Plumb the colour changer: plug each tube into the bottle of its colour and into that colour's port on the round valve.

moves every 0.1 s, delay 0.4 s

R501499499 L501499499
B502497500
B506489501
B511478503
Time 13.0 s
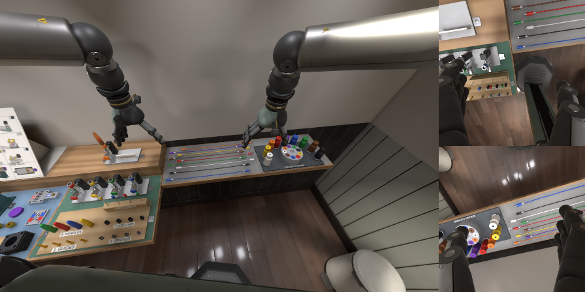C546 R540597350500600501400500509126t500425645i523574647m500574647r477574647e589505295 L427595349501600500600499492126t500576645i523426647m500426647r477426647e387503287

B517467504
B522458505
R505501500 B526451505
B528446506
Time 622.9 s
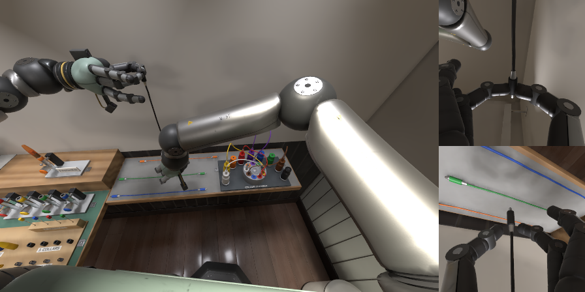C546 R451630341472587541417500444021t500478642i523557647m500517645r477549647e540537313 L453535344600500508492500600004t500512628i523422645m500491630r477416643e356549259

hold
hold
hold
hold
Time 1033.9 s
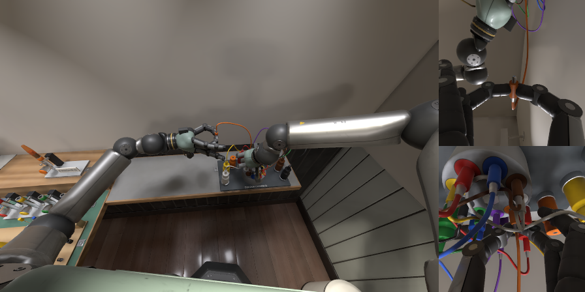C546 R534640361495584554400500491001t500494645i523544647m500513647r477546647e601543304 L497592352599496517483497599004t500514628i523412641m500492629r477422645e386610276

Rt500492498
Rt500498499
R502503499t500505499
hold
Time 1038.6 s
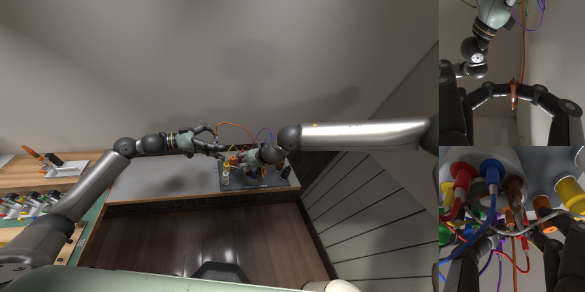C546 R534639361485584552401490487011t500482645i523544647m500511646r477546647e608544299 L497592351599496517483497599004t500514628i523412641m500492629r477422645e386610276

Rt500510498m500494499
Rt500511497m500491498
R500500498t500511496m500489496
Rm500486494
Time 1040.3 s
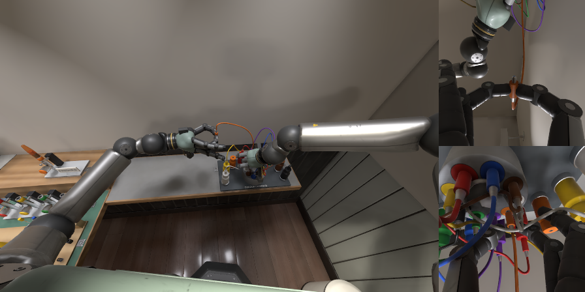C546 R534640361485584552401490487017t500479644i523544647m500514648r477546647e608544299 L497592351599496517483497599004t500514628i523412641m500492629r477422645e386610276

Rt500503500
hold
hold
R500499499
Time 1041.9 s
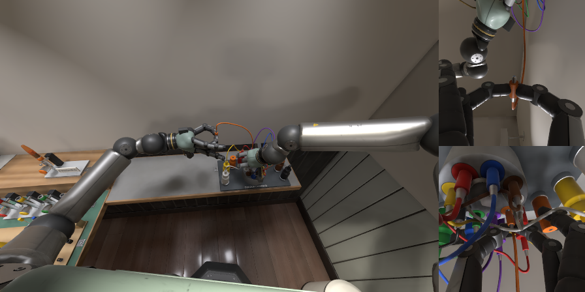C546 R534639361485584552401490488005t500487646i523544647m500510647r477546647e608544299 L497592351599496517483497599004t500514628i523412641m500492629r477422645e386610276

Rt500508496m500486493
Rt500510496m500486492
hold
hold
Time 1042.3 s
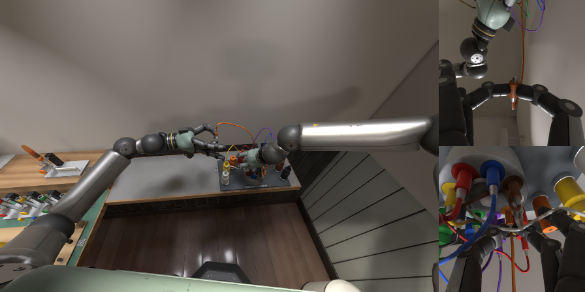C546 R534639361485584552401490488002t500487645i523544647m500507646r477546647e608544299 L497592351599496517483497599004t500514628i523412641m500492629r477422645e386610276

Rt500494500m500509500
Rt500491500
Rt500489499m500508499
Rt500493500m500504501
Rt500500501m500500501
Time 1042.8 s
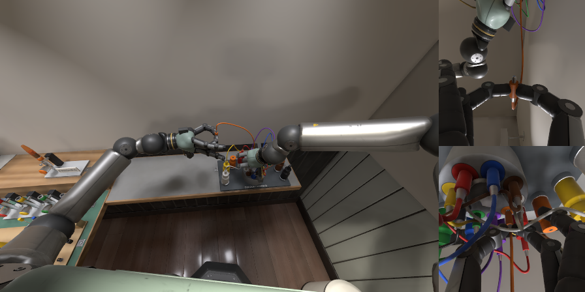C546 R534639360485584552401490488001t500487645i523544647m500506645r477546647e608544299 L497592351599496517483497599004t500514628i523412641m500492629r477422645e386610276

Rt500504501
Rm500498501
hold
hold
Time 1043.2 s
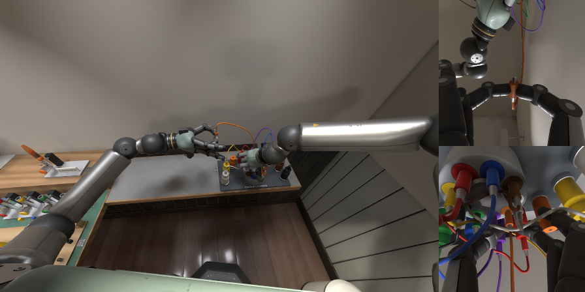C546 R534639360485584552401490487019t500478644i523544647m500514645r477546647e608544299 L497592351599496517483497599004t500514628i523412641m500492629r477422645e386610276

hold
hold
R501499499500493500500
R501499499501487500500
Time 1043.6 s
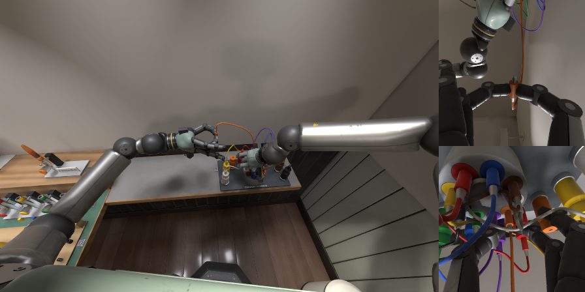C546 R534639360485584552401490487013t500482645i523544647m500513646r477546647e608544299 L497592351599496517483497599004t500514628i523412641m500492629r477422645e386610276

R502499499501490500500
hold
hold
hold
hold
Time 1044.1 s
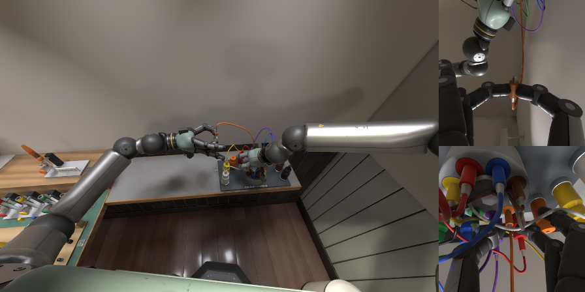C546 R534639360479584551403490476013t500482645i523545647m500513646r477546647e611544297 L497592351599496517483497599004t500514628i523412641m500492629r477422645e386610276

hold
R500500498
hold
hold
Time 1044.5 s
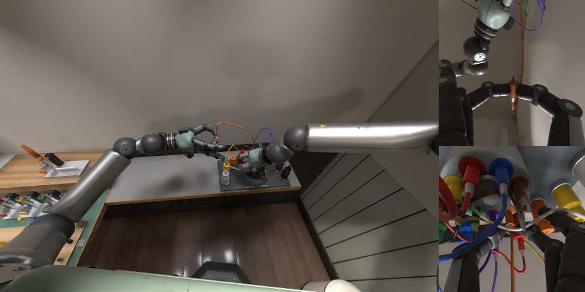C546 R534639360479584550404490475013t500482645i523545646m500513646r477546647e612544297 L497592351599496517483497599004t500514628i523412641m500492629r477422645e386610276

hold
R501499499t500507500m500493499
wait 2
Rt500505499m500496499
Rt500507498m500494498
Rt500509497m500491497
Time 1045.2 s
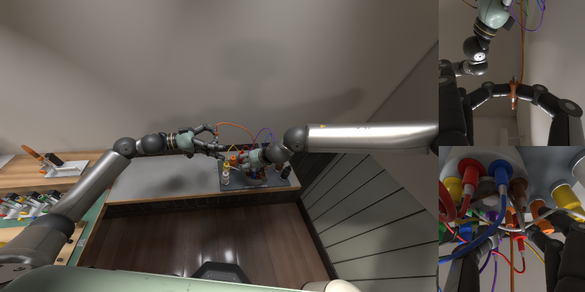C546 R534639360479584550404490475011t500483645i523545646m500512646r477546647e612544297 L497592351599496517483497599004t500514628i523412641m500492629r477422645e386610276

Rt500510497m500489497
Rt500511496m500487495
Rt500511496m500485494
hold
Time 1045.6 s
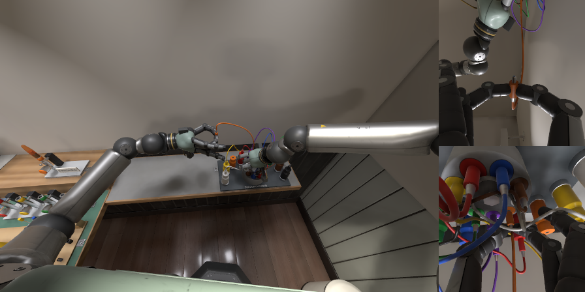C546 R534639360479584550404490475004t500487646i523545646m500509646r477546647e612544297 L497592351599496517483497599004t500514628i523412641m500492629r477422645e386610276

hold
R499500500500506500500
R498500501500511500500
R498500500500508500500
hold
R500500499
hold
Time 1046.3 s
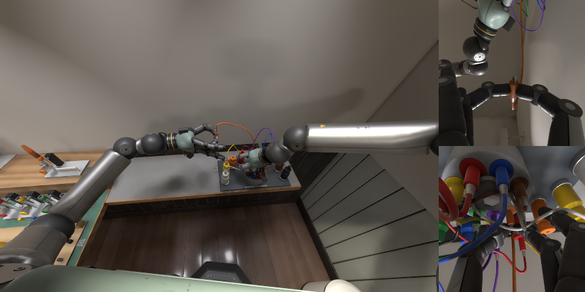C546 R534639361481584551403490479002t500489645i523545646m500508647r477546647e611544297 L497592352599496517483497599004t500514628i523412641m500492629r477422645e386610276

hold
hold
hold
R500499499
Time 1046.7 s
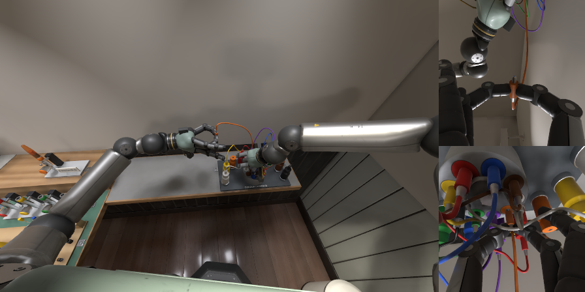C546 R534639361484584552401490486002t500489645i523545647m500508647r477546647e609544299 L497592352599496517483497599004t500514628i523412641m500492629r477422645e386610276

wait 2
Rt500508496i500549490m500487494r500548489
Rt500516492i500551488m500476487r500549488
Rt500523488i500534491m500467479r500533491
Ri500504498r500503499
Rt500522488i500493504r500495503
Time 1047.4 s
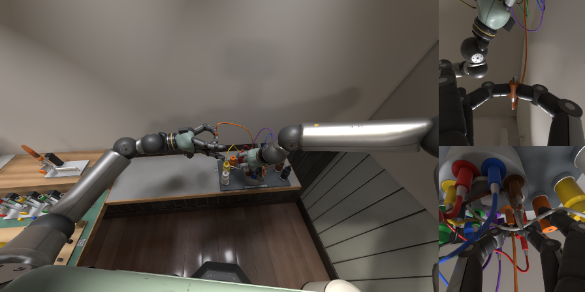C546 R534639361484584552402490486002t500489645i523545647m500508647r477546647e609544299 L497592352599496517483497599004t500514628i523412641m500492629r477422645e386610276

Ri500493504r500494503
Ri500494503r500495503
Ri500495502r500495503
Ri500495502r500492504
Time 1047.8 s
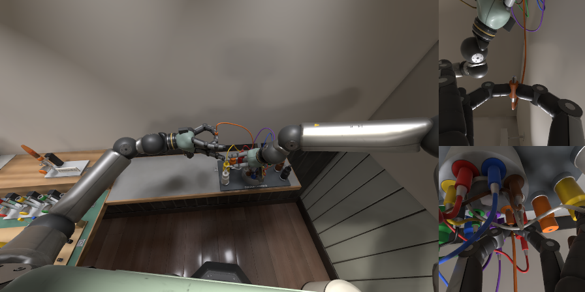C546 R534639361484584552402490486000t500490645i523589639m500507647r477589639e609544299 L497592351599496517483497599004t500514628i523412641m500492629r477422645e386610276

Ri500487505r500487506
Ri500487505r500487505
Ri500487505r500490504
Ri500490503r500493502
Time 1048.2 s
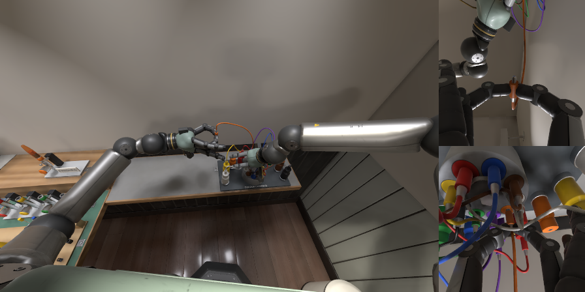C546 R534639361484584552402490486000t500490645i523581643m500507647r477583642e609544299 L497592351599496517483497599004t500514628i523412641m500492629r477422645e386610276

Rr500495501
Ri500496500
Ri500496500r500496500
hold
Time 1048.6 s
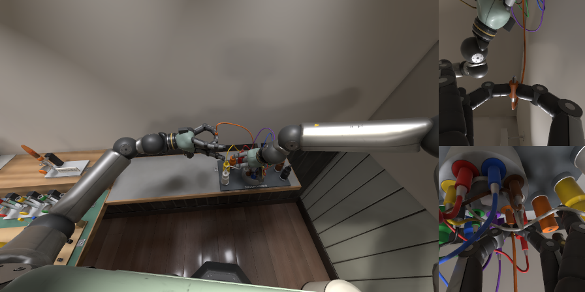C546 R534639361484584552402490486000t500490645i523568648m500507647r477569648e609544299 L497592351599496517483497599004t500514628i523412641m500492629r477422645e386610276

hold
R499500500500500496500e489495507
R499500500501500492500e481493512
R499501499501500493500
R500502499501500496500
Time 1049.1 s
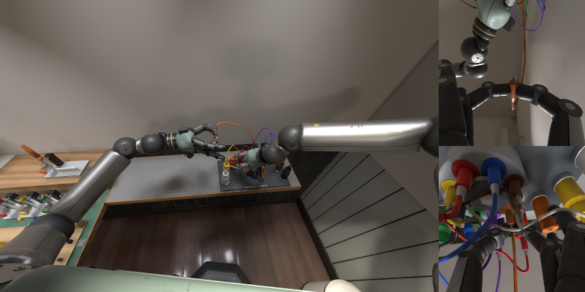C546 R534639361484584552402490485000t500490645i523559650m500507647r477562649e609544299 L497592351599496517483497599004t500514628i523412641m500492629r477422645e386610276

hold
R502502499
hold
hold
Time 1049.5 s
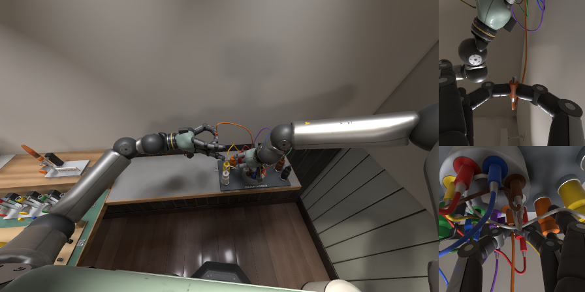C546 R533639361491584553401499485000t500490645i523559650m500508647r477562649e604542302 L497592352599496517483497599004t500514628i523412641m500492629r477422645e387610276

hold
Ri500502498r500501498
Ri500498499r500495500
Ri500497499r500494500
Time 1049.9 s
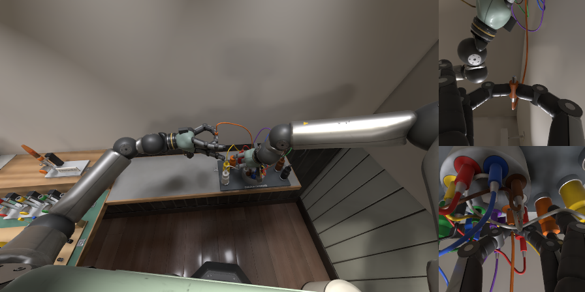C546 R533639361492584554401500485000t500490644i523559650m500508647r477562649e603542303 L497592352599496517483497599004t500514628i523412641m500492629r477422645e386610276

Ri500495500r500492501
Ri500495500r500494500
Ri500495500r500494500
Ri500495499r500495499
hold
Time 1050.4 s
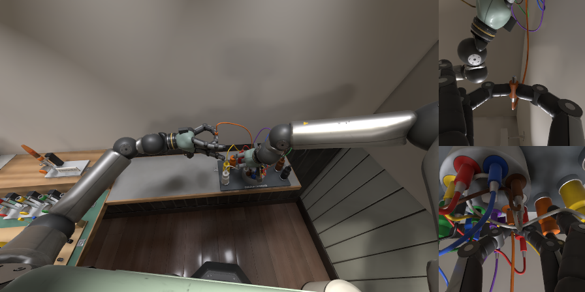C546 R533639361492584554401500485000t500490644i523558649m500508647r477558649e603542303 L497592352599496517483497599004t500514628i523412641m500492629r477422645e386610276

hold
Ri500492500r500487500
Ri500491500
Ri500492499r500488499
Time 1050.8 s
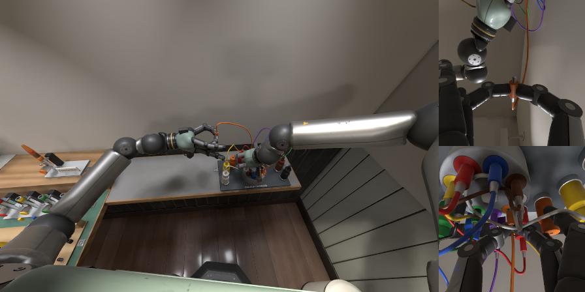C546 R533639361492584554401500485000t500490644i523553649m500508647r477552649e603542303 L497592352599496517483497599004t500514628i523412641m500492629r477422645e387610276

Ri500495499r500493499
Ri500497499r500495499
Rr500497499
hold
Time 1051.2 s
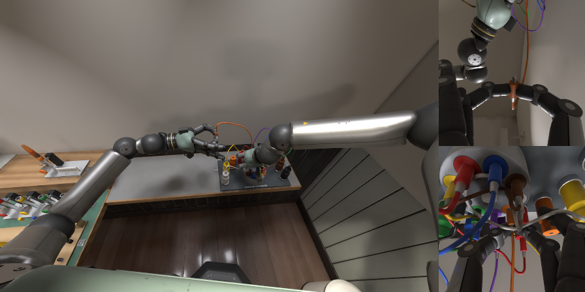C546 R533639361492584554401500485000t500490644i523543648m500508647r477539648e603542303 L497592352599496517483497599004t500514628i523412641m500492629r477422645e387610276

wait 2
R502506499
R503511499
R505516498
R505520497
